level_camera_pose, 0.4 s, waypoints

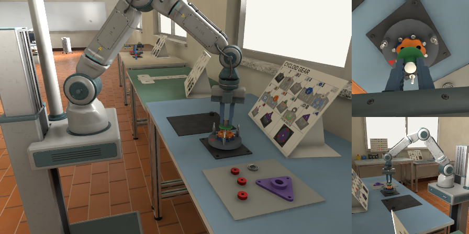R 177 335 835, 0 100 -1, 97 0 -25, 18. Base. Camera 441, 0 36 93, 100 1 0
R544584459500600499597500475018 B500500500

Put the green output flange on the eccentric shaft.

R544586459500600500597500475000
